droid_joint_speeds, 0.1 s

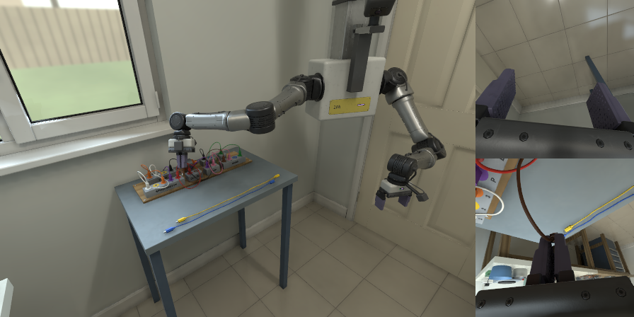R joints 82 39 98 81 -61 -93 73, 246 -806 945, 41 -10 -91, 23 97 0, 5. L joints 40 13 -62 95 41 -102 64, 448 8 765, 0 0 -100, 0 -100 0, 94. Torso joints 313. Base. Camera 1133 -692 1371, -90 12 -43, 15 99 -5

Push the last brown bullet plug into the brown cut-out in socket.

[-0.40, -0.12, -0.44, -0.07, -0.69, -0.19, -0.11, 1.00, 0.00, 0.00, 0.00, 0.00, 0.00, 0.00, 0.00, 0.00, 0.000, 0.000, 0.000, 0.00]
